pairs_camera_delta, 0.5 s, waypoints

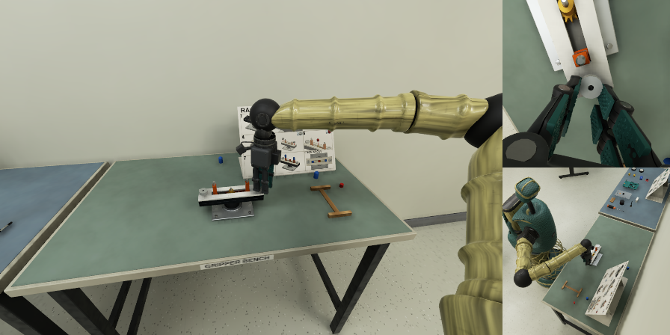R 39 56 657, 0 85 53, 42 -48 77, 25. Head -14 32. Camera 488, 0 -85 -53

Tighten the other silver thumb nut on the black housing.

position x=-3 y=+3 z=-4 rotation rx=+0.0 ry=+14.3 rz=+8.9 grip=+15
